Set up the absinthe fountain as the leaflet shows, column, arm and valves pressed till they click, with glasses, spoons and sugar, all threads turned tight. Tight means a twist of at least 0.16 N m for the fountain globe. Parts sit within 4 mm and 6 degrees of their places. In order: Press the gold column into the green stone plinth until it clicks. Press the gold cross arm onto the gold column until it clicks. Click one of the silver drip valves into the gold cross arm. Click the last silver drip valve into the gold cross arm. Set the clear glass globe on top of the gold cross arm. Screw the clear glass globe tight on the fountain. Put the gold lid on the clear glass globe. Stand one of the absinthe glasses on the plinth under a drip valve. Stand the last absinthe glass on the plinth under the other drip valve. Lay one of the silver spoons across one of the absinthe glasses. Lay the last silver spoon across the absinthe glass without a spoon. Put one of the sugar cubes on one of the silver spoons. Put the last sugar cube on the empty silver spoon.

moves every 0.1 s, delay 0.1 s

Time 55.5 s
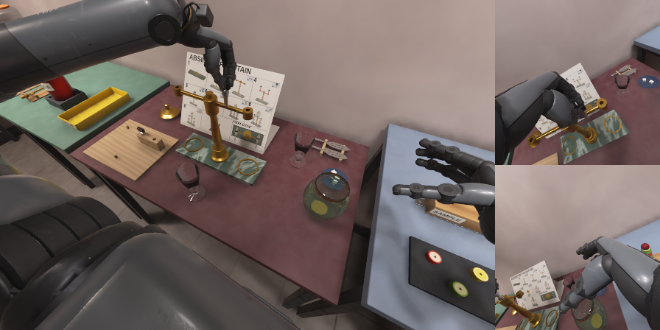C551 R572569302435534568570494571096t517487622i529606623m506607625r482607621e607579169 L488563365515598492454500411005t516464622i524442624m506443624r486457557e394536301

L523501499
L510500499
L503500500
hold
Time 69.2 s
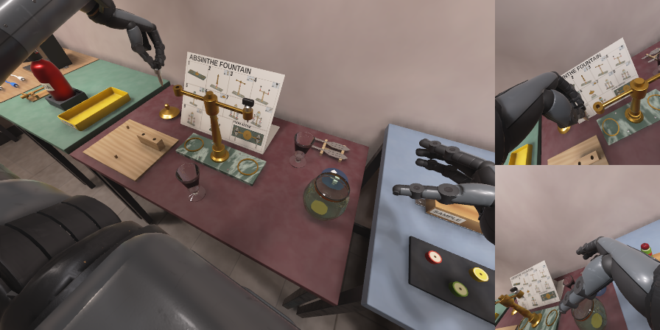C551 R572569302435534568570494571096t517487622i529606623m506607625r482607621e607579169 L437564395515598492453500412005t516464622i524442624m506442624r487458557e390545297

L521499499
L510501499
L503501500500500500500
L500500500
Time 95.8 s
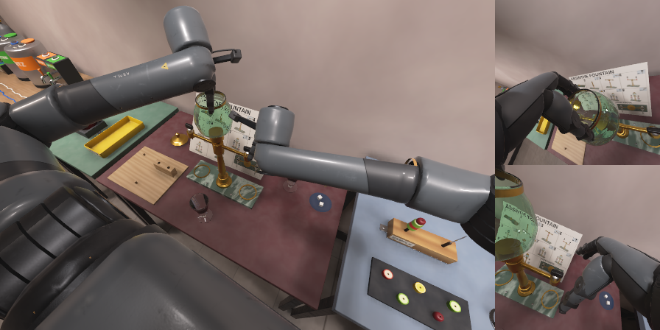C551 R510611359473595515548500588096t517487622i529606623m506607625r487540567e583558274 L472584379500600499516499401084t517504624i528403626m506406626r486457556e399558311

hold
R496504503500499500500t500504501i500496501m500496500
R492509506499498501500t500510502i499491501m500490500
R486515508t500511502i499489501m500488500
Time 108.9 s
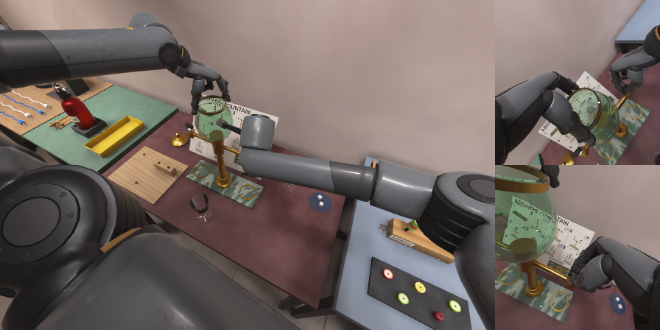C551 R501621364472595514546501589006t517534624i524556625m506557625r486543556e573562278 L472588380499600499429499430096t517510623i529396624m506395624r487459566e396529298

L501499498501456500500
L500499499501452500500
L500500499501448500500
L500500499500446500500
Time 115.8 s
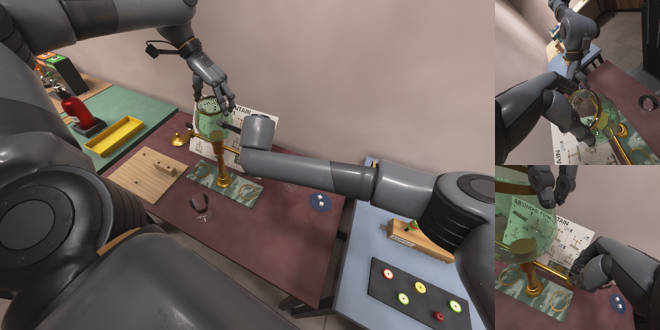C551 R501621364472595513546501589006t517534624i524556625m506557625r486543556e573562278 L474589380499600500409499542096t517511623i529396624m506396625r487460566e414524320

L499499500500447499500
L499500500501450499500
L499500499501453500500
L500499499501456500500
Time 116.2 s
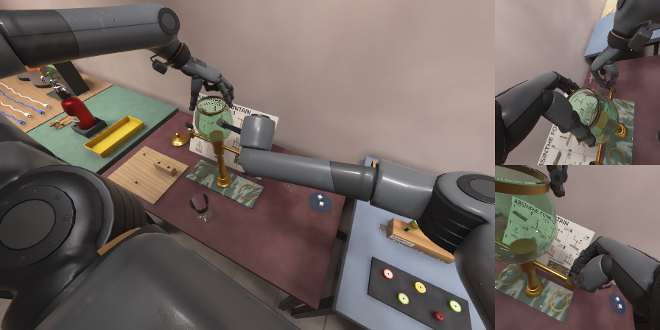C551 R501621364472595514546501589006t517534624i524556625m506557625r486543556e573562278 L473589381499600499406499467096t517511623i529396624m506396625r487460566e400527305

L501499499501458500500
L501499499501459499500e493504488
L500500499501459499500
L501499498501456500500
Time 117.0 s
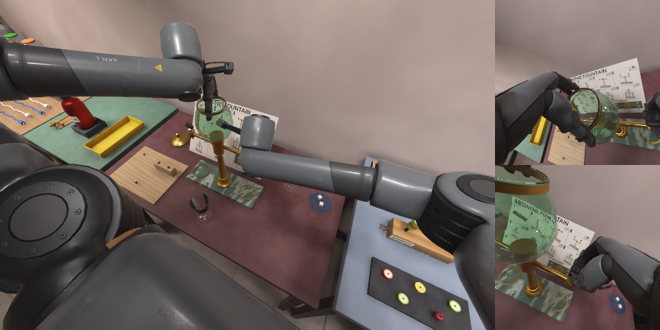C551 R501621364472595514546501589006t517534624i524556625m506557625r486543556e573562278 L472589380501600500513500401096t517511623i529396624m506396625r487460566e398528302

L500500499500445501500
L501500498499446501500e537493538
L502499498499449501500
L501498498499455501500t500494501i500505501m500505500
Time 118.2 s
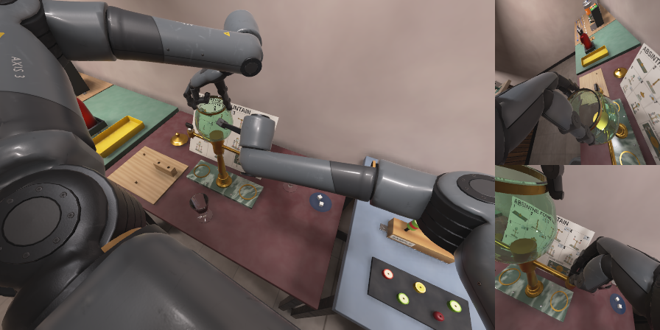C551 R501621364472595514546501589006t517534624i524556625m506557625r486543556e573562278 L473589379500600500598500482091t517509623i529398625m506406625r487460566e422525326

L499500500500528500500t500490502i500504501m500503500r500500498
L500500500500539500500t500486503i500505502m500505500r500500497
L499500501500547500500t500489502m500506500
L499500502501552500500t500489502i500504501m500508500r500500497
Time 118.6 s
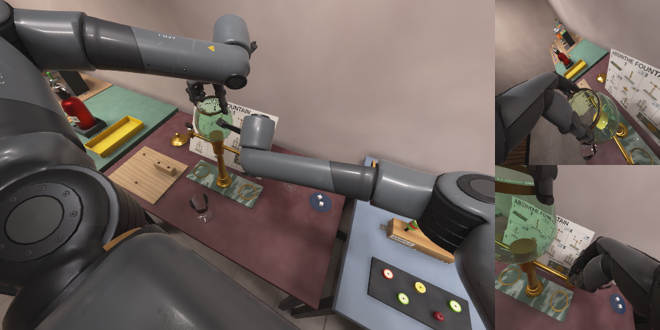C551 R501621364472595514546501589006t517534624i524556625m506557625r486543556e573562278 L473589379500600500580500440085t517505624i528401626m506406625r487460564e415526322

L499501501501554500500m500509500r500500497
Rt505524490i499483492m500491496 L500501501500554500500
L501501501500554500500m500507499r500500497
L501501501500554500500
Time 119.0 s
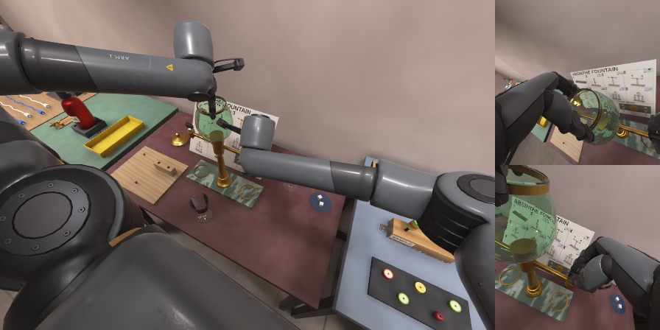C551 R501621364472595514546501589006t517534624i524556624m506557625r486543556e573562278 L472588380499600500513500401084t517505624i528402626m506407625r487460561e401527307

L501501500500552499500e487505477
L501501500500547499500r500499498
L501501500500543499500
L501501500500541500500
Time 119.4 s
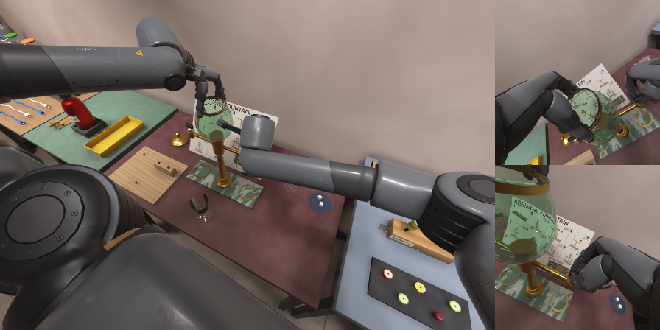C551 R501621364472595514546501589006t517534623i524556624m506557625r486543556e573562278 L473589380499600500443500418085t516505624i528402626m506407624r487459558e395529297

L501501500500541500500r500499499
L501501500500543500500
L501501499500546501500
L502501499500549500500
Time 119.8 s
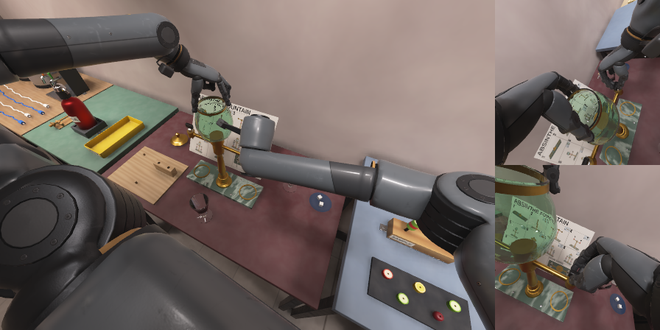C551 R501621364472595514546501589006t518534623i524556624m506557625r486543556e573562278 L473589381500600500406500466085t516505624i528402626m506407624r487458557e397528302

L502501498500552500500
L501500498500554500500
L501500498500555500500e539493537
L501500498500554500500
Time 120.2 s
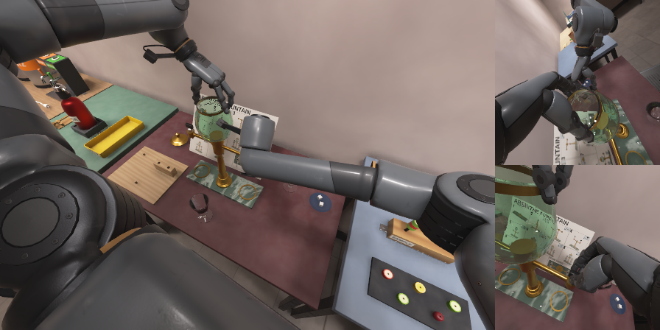C551 R501621364472595514546501589006t518534623i524556624m506557625r486543556e573562278 L474589380501600500409500542085t516505624i528402626m506407624r487458557e409526316

L501500498501554501500
L500501497501554501500e537501525
L500501498500554501500
L500500498501554501500
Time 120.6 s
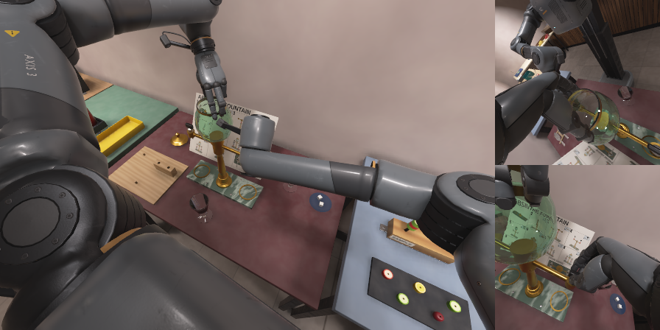C551 R501621364472595514546501589006t518533623i524556624m506557625r486543556e573562278 L474589379501600500467500594085t516506624i528403626m506407624r487458557e425525328

L499500498501552501500e519500509
L499500498501549501500
L499500499501540501500
L499500499501530501500t501491502i500502500m500505500r500499499
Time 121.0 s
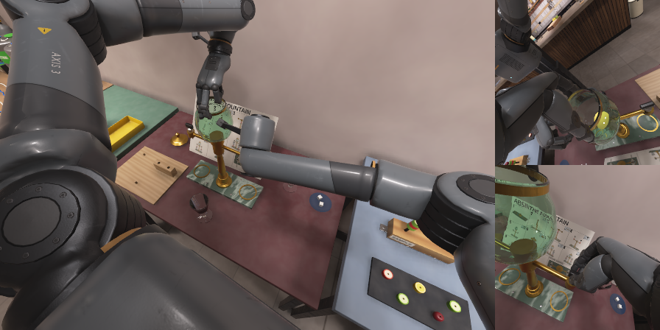C551 R501621364472595513546501589006t518533623i524556624m506557625r486543556e573562278 L474589379501600499539500592085t517506624i528403626m506407624r487458557e434525332

L499500499501519501500t500497501i500501500m500502500r500500499
L500500499501509500500t500501500i500499500m500499500r500501500
Rt503525491 L500500500501503500500i500498500m500498500r500501501
Lt499500500i500497499m500497500
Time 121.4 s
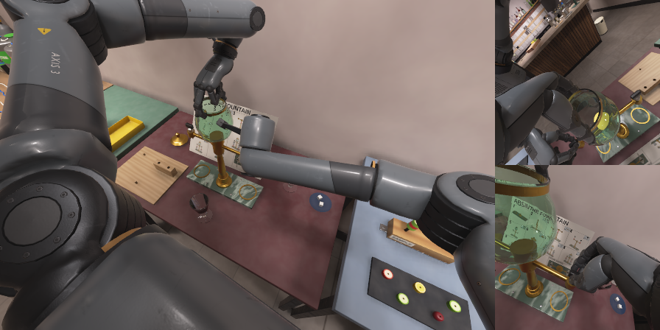C551 R501621364472595514546501589006t518534623i524556624m506557625r486543556e573562278 L474589378501600500560500580087t517509623i528403626m506407624r487458557e434525333

Lt500501500i500497499m500497500
Lt500503499m500496500
Lm500497500
Lt500501500m500496500r500500502
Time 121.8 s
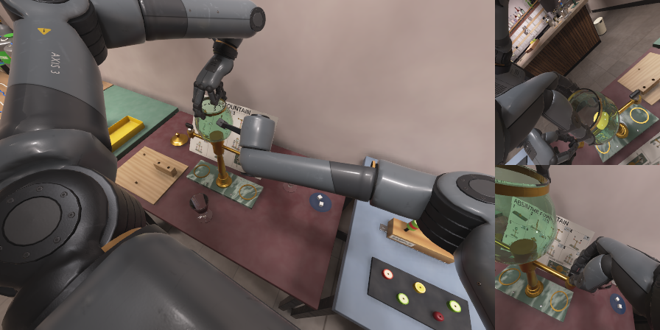C551 R501621364472595513546501589006t517534624i524556624m506557625r486543556e573562278 L474589379500600500560500580092t517510623i528400625m506402624r487458557e434525333

Li500499500m500493500r500501505
Li500498499m500494500r500501505
L500500500500498500500i500498499r500501506
L500500500500489500500r500500505e502498500
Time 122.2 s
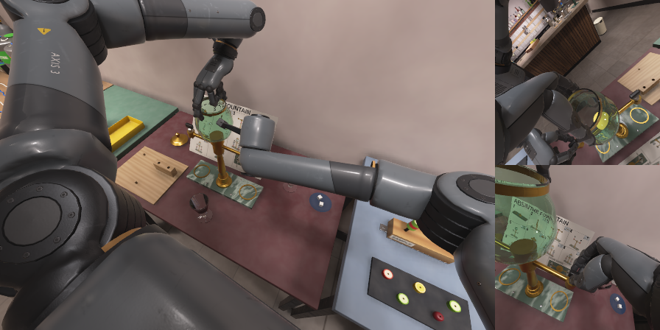C551 R501621364472595513546501589006t517534624i524556624m506557625r486543556e573562278 L474589379500600500560500580096t517510623i529399625m506396625r487459562e434525333

L501499500500477500500i500496499
L502499500500464500500
L501500500500455500500e493500497
L500500501500450499500
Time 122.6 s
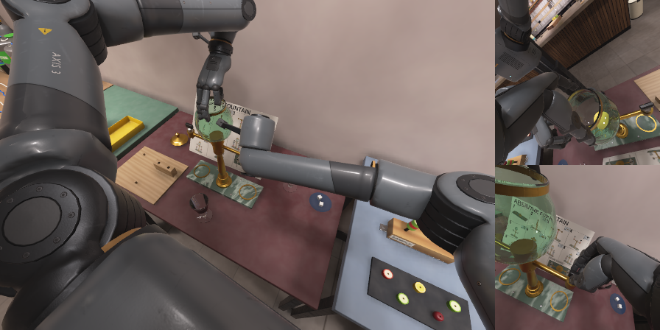C551 R501621364472595513546501589006t517534624i524556624m506557625r486543556e573562278 L474589379500600500523500597096t517510623i529397625m506395624r487459566e434525333

L500499501500447499500
L499499501500446499500e471498484
L499500501500446499500
L500500500500446499500
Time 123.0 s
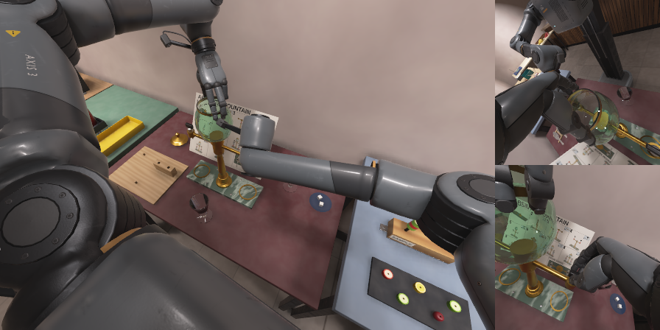C551 R501621364472595513546501589006t517534624i524556624m506557625r486543556e573562278 L474589380500600500448499585096t517510623i529396624m506395624r487459566e425525328

L500500500500446499500
L499499501500446499500
L499499500500446499500
L499500500501448500500
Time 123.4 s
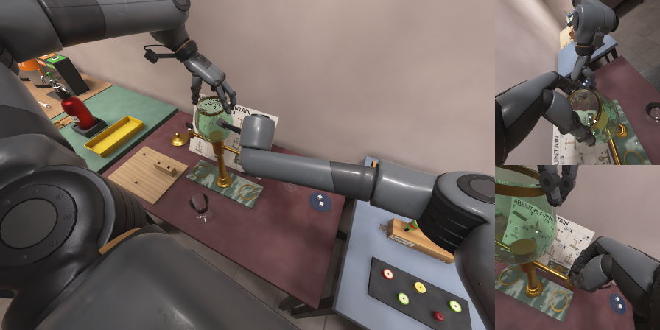C551 R501621364472595513546501589006t517534624i524556624m506557625r486543556e573562278 L474589380499600500402500521096t517510623i529396624m506395624r487459566e409525316

L499500500501450500500
L500500499501454499500
L500499499501457499500e484507475
L500499499501458500500
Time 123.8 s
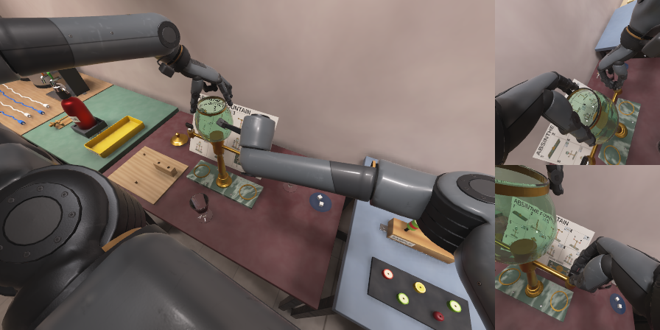C551 R501621364472595513546501589006t517534624i524556624m506557625r486543556e573562278 L473589380500600499413499451096t517510623i529396624m506395624r487459566e398528302

L501499499501459500500
L500500498501459500500
L501499499501456500500
L500499499501452500500
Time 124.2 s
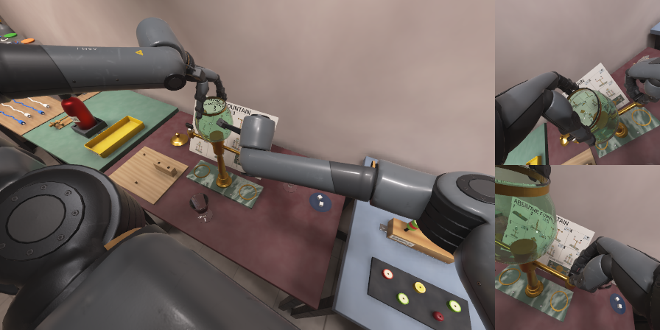C551 R501621364472595513546501589006t517534624i524556624m506557625r486543556e573562278 L472589380500600500457499410096t517510623i529396624m506395624r487459566e395529297

L500500499500449500500
L500500499500446500500
L501500499500446500500
L501500498500446501500
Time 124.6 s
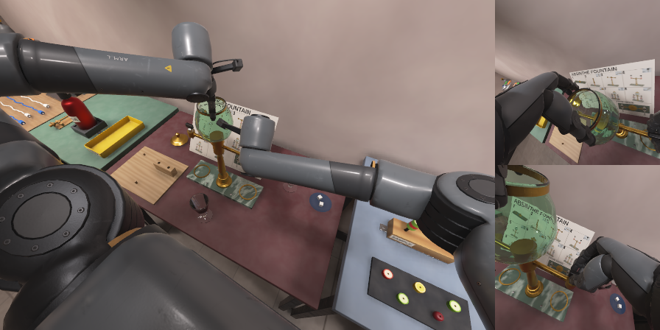C551 R501621364472595514546501589006t517534624i524556624m506557625r486543556e573562278 L472589380501600500532500405096t517510623i529396624m506395624r487459566e400528306

L500500498499447501500e538493538
L501500498499449501500
L501498498500455501500t500492501i500505501m500505500
L501499498499464501500t500497501
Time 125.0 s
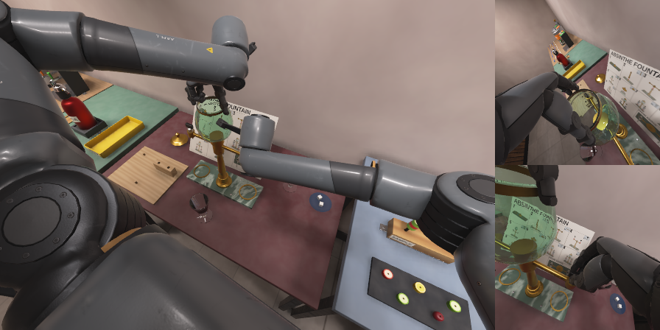C551 R501621364472595513546501589006t517534624i524556624m506557625r486543556e573562278 L472589379501600501588500453096t517510623i529396624m506395624r487459566e414525321

L501500498499477501500i500505500m500505500
L501500499499490500500i500503499m500505500
L500500499499497500500i500503499m500505500
Li500505500m500505500
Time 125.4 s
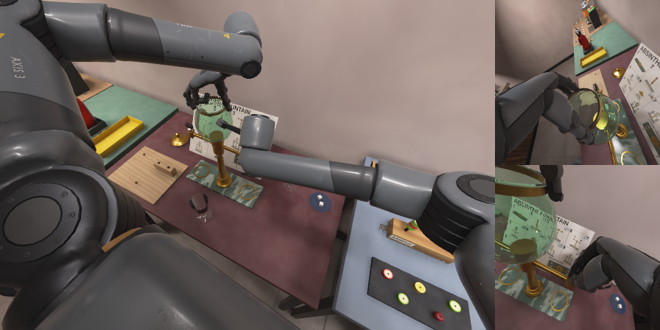C551 R501621364472595513546501589006t517534624i524556624m506557625r486543556e573562278 L473589379500600500598500480089t516508623i528403625m506402624r487459566e422525326

L500500500500500500500i500501500m500505500
L500500500500506500500m500505500
L500500500500517500500t500498500i500503500m500501500
L499500500500529500500t500493502i500505501m500502500r500500499
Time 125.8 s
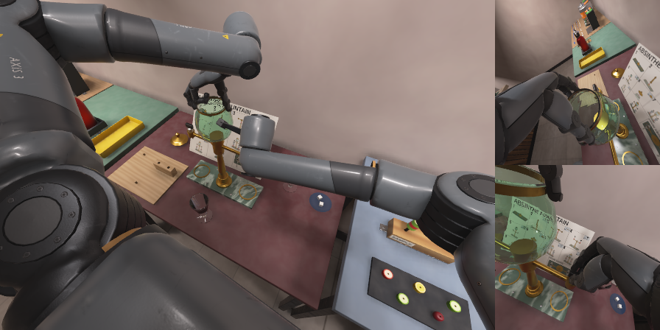C551 R501621364472595513546501589006t517534624i524556624m506557625r486543556e573562278 L473589379500600500597500474087t517509623i528404624m506406624r487459566e421525326

L499500501500540500500t500488503i499507501m500504500r500500497
L500500501500548500500t500487503i500507501m500506500
L500501501500552500500r500500497
L500501501500554500500r500500497
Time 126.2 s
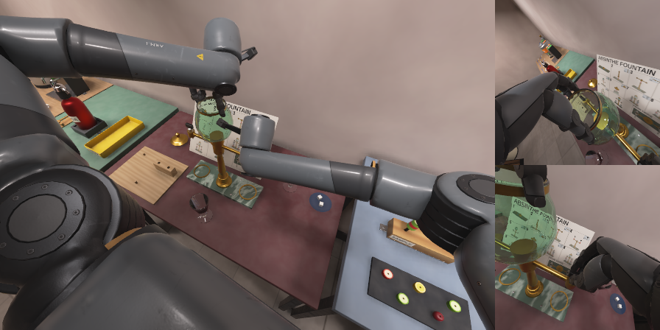C551 R501621364472595514546501589006t517534624i524556624m506557625r486543556e573562278 L472589380500600500564500423085t516507624i528405625m506406624r487459564e411526318

L500501501500554500500
L501501501500553499500r500500497
L501501501500552499500e482505470
L501501500501550499500r500500497
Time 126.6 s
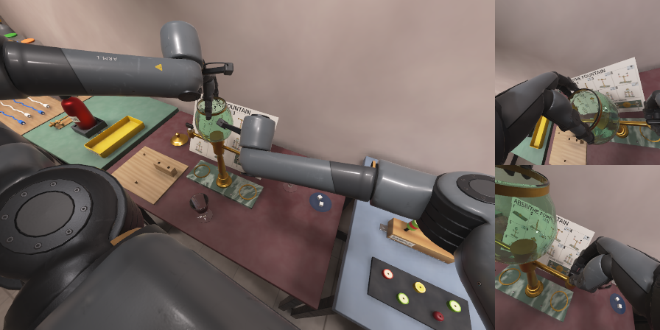C551 R501621364472595514546501589006t517534624i524556624m506557625r486543556e573562278 L472589380499600500490499401085t516507624i528405625m506406624r487459560e398528303

L501501500500546499500
L501501500500543500500
L501501500500542500500r500499498
L501501500500542500500
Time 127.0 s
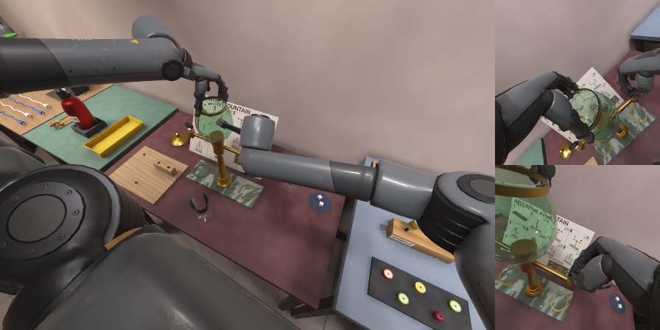C551 R501621364472595513546501589006t517534624i524556624m506557625r486543556e573562278 L473589380500600500430500429085t516506624i528405624m506406624r487459558e395529297

L501501500500542500500
L502501499500545500500
L502501499500549500500
L502501499500552500500
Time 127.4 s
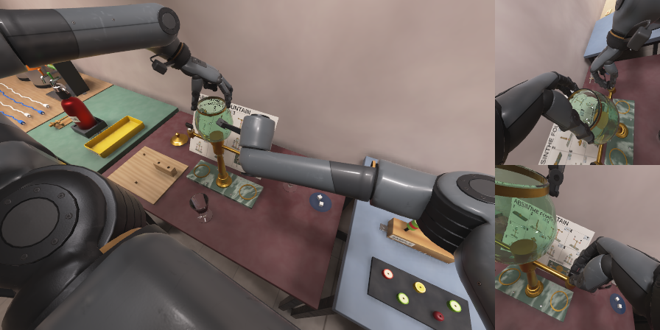C551 R501621364472595514546501589006t517534624i524556624m506557625r486543556e573562278 L473589380499600500401499486085t516506624i528405624m506406624r487458557e400527305

L502501498500554500500e535491537
L501501498500555500500
L501500498500555500500
Rt505525490i499484493 L501501497500554500500e539500529
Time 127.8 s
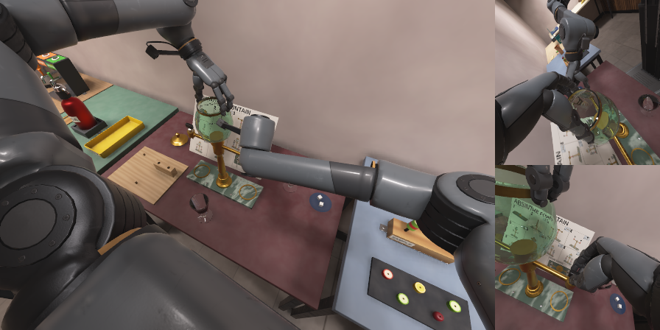C551 R501621364472595514546501589006t517533624i524556624m506557625r486543556e573562278 L474589380500600501421500561085t516507624i528405625m506406624r487458557e414525320

L500501498500554501500
L500500498500555501500
L500501498500554501500e527501513
L499501498500552501500
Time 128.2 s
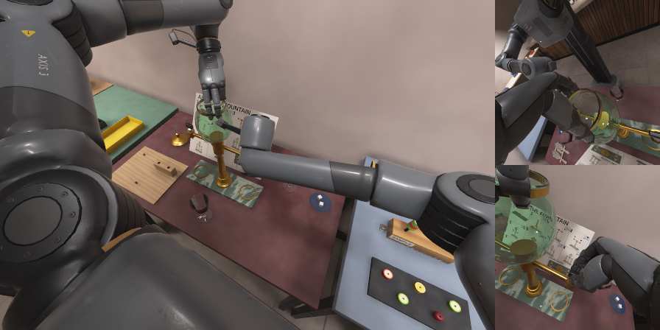C551 R501621364472595513546501589006t517534624i524556624m506557625r486543556e573562278 L474589379501600500489500599085t516507624i528405625m506407625r487458557e429525330

L499500498501549501500
L499500499501540501500
L499500499501530501500e503497501
L499500500500517501500
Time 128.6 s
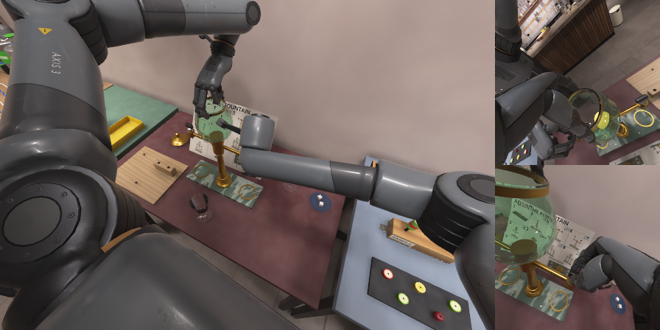C551 R501621364472595513546501589006t518534624i524556624m506557625r486543556e573562278 L474589379501600500551500586084t518507624i528405625m506407625r487458557e434525333

L499500500500507501500
hold
hold
Lt499494501i500503500m500502500
Lt499500500i500501500m500501500
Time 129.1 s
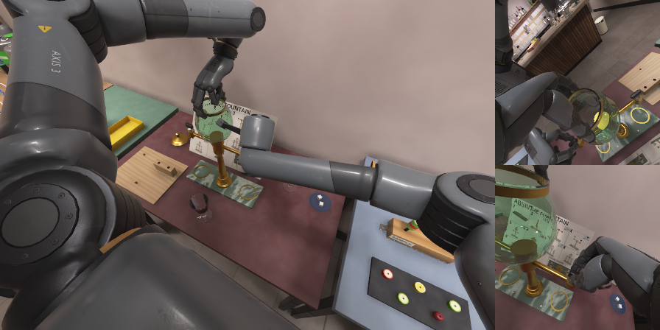C551 R501621364472595513546501589006t518534624i524556624m506557625r486543556e573562278 L474589379500600500559500581084t518507624i528405625m506407625r487458557e434524333

Lt500501500i500499500m500499500
Lt500501499i500498500m500498500
Lt500501500i500497500m500497500
Lt500502499i500497500m500497500
Lt500503499i500495500m500491500r500501504
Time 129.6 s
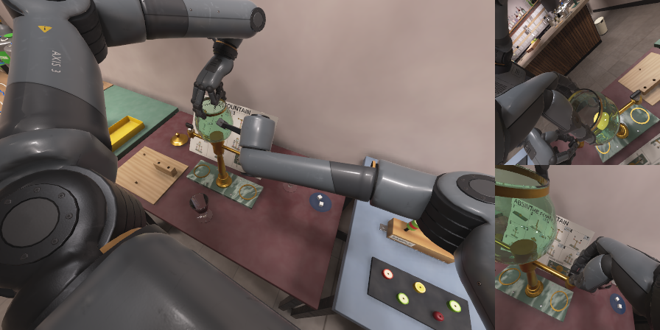C551 R501621364472595513546501589006t518534624i524556624m506557625r486543556e573562278 L474589379500600500559500581088t518509623i528403624m506405625r487458557e435525333

Lt499503499i500496500m500491500r500501505
Li500495500r500500507
Lt499501500r500501506
Lt499499501r500501505
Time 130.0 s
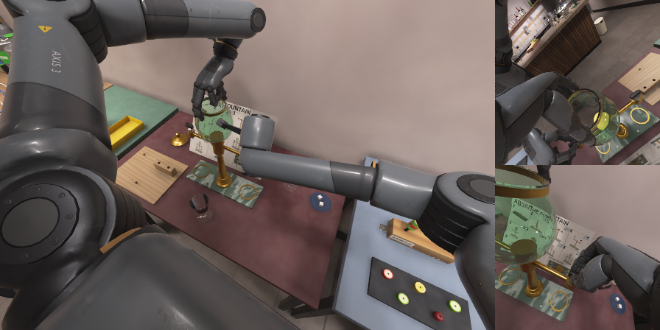C551 R501621364472595513546501589006t518534624i524556624m506557625r486543556e573562278 L474589379500600500560500580096t517512622i529397624m506396625r487459561e435525333

hold
L500500500
hold
hold
hold
Rt503525490m500492497
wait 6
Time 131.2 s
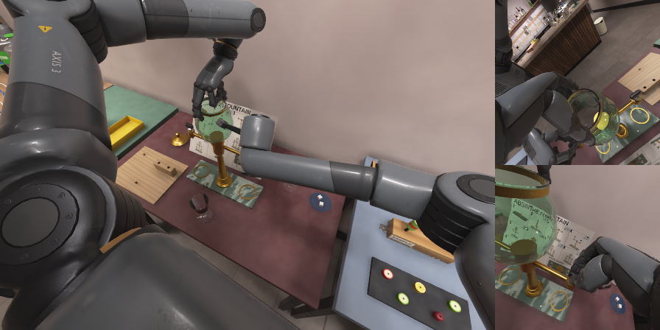C551 R501621364472595513546501589006t517534624i524556624m506557625r486543556e573562278 L474589379500600500560500580096t517511622i529396624m506395625r487460566e435525333

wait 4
L500500500500490500500
L501500500500478500500
L501500500500467499500
L501500501500460499500e494499497
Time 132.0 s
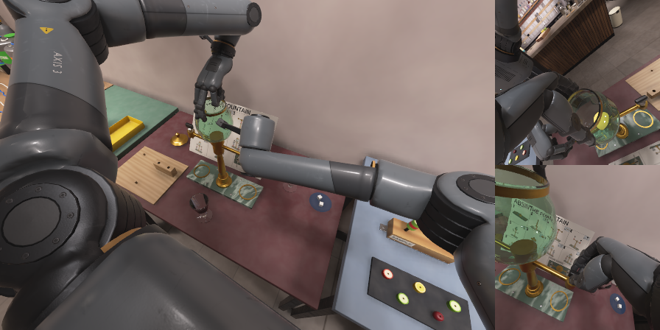C551 R501621364472595514546501589006t517534624i524556624m506557625r486543556e573562278 L474590379500600500541500591096t517511622i529396624m506395625r487460566e435525333

L500500501500455500500
L500499501500453500500
L500499501500452499500
L500499501500451499500e472497483
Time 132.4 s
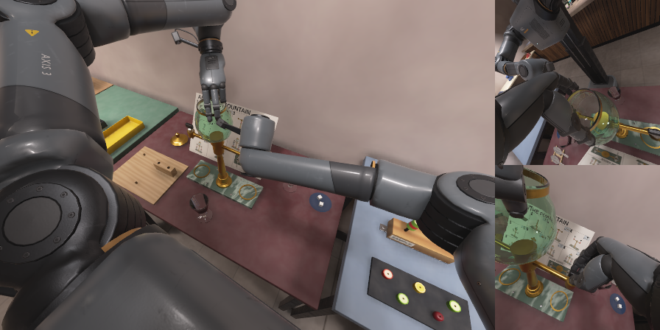C551 R501621364472595513546501589006t517534624i524556624m506557625r486543556e573562278 L474590379500600500475500597096t517511622i529396624m506395625r487460566e430525331

L499500500500453499500
L500500500500457499500t500493501i500505501m500503500
L500500500500464499500t500490501i499507501m500505500
L500499500500473499500m500505500
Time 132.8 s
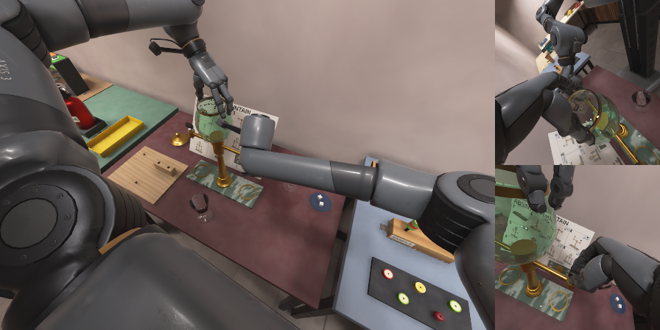C551 R501621364472595513546501589006t517534624i524556624m506557625r486543556e573562278 L474589380500600500420500560094t517508623i529399625m506397625r487460566e418524323

L501499500500485500500t500499501i500504500m500505500
Li500504500m500505500
Li500499500m500505500
Lm500505500
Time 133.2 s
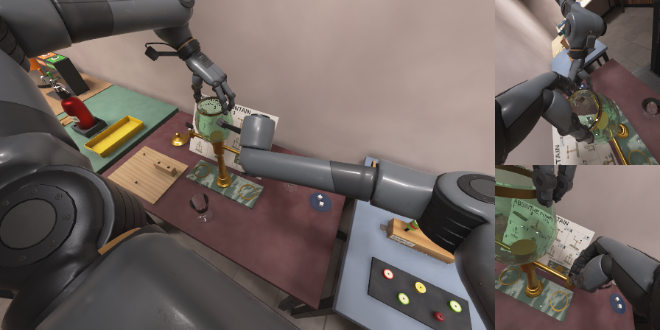C551 R501621364472595513546501589006t517534624i524556624m506557625r486543556e573562278 L474589380500600500410500544087t516507623i528405625m506403625r487460566e412525319

L500500499500502500500t501499500m500505500
L500501499500511500500m500505500
L500501499500521500500t501495501i500501500m500501500e516497513
Rm500491496 L500500499500532500500t500487503i500505501m500505500r500499498
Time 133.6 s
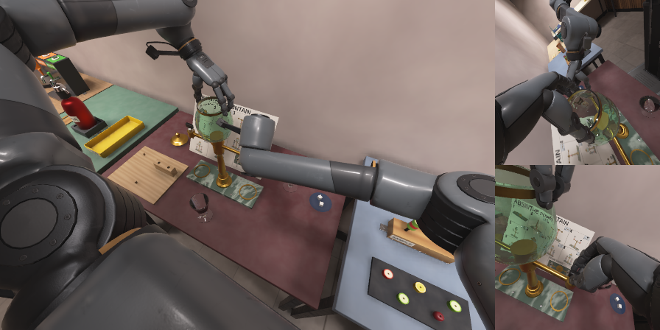C551 R501621364472595514546501589006t517534624i524556624m506557625r486543556e573562278 L474589380500600500416500553087t517508623i528402625m506406625r487460566e413525320

L500499499500540500500t499480503i499508501m500509500r500500497
L501500498500546500500t498479502i499508501m500510499
L501501498500548501500m500511499r500500497e531501518
L500501497500550501500t495481502i500508501r500500497
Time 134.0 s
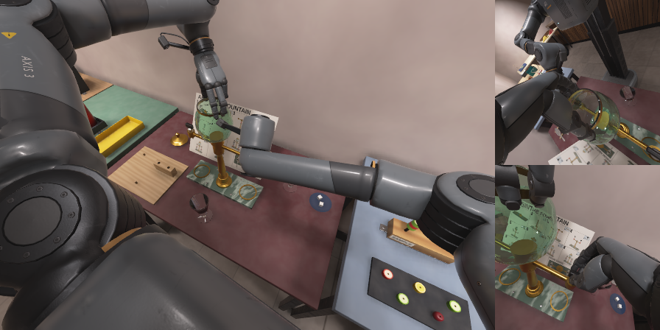C551 R501621364472595513546501589006t517534624i524556624m506557625r486543556e573562278 L474589379501600500460500591082t521504624i528405625m506406624r487460564e424525328

L502500498500551501500t491482502
L501500498500550501500t489481502i500506501r500500497e517499507
L501500498500546501500
L500500498500539501500
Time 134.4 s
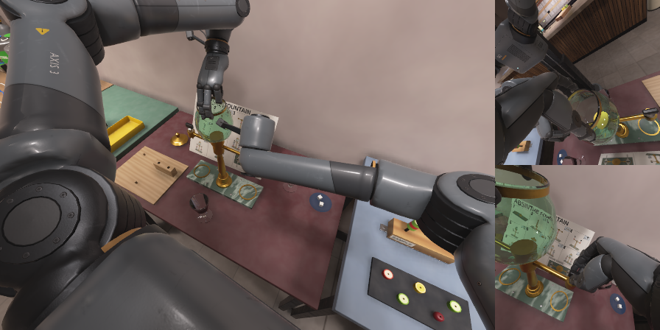C551 R501621364472595513546501589006t517534624i524556624m506557625r486543556e573562278 L474589379501600500528500596082t517505624i528405625m506407624r487460560e433525332

L498500499500530501500i500507501r500499498
L495500501501517501500t499483502i500509501m501508500
hold
L495501502t501484502i500509501r500499499
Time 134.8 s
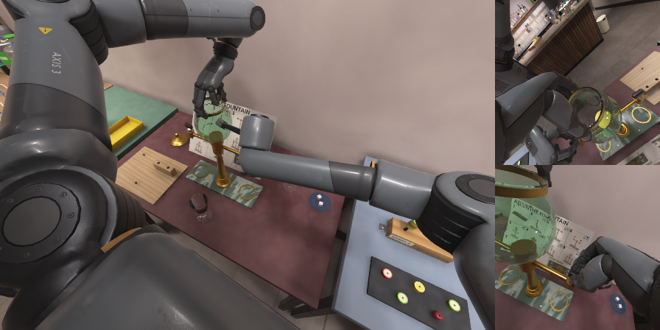C551 R500621364472595514546501589006t517534624i524556624m506557625r486543556e572562278 L474589378501600500558500582080t513503624i528404625m506408624r487459558e434525333

R500500500
Lt502488502i500506501m500506500
R500500501 Lt500496501i500502500m500502500
R501500502 L497500502t500501500i500499500m500499500r500501501
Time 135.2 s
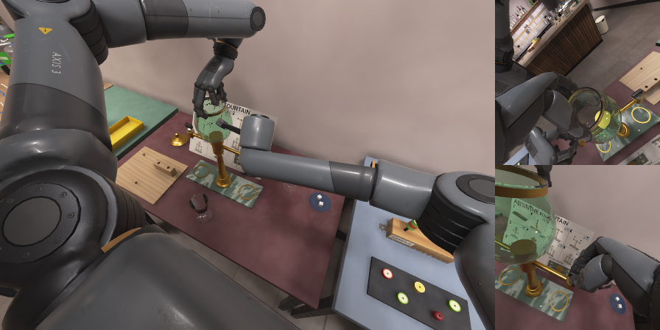C551 R500621364472595514546501589006t517534624i524556624m506557625r486543556e572562278 L474589378501600499558500581081t513504624i528404625m506408624r487458557e434525333

Li500498500
R501500502 L498501501500501500500t501500500i500497500m500498500
R501500502 Lt501500500i500497500m500498500
Lt502503499i501495499m500492500r500500501
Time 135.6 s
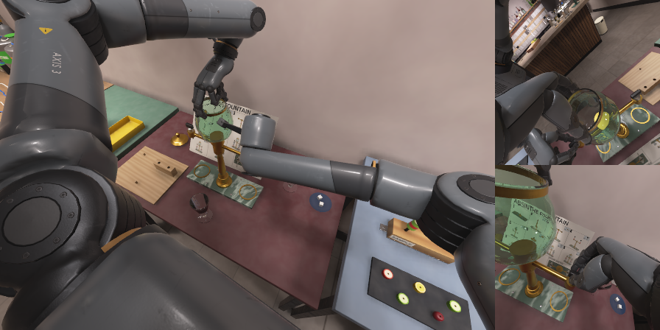C551 R501621365472595513546501589006t517534624i524556624m506557625r486543556e573562278 L474589379501600499559500580087t512507623i528402625m506406624r487459558e434525333

Lt504505499i500495499m500489500r500501504
Lt505506499r500501506
Lt504504499r500501506
Lt502500500i500499500r500500505
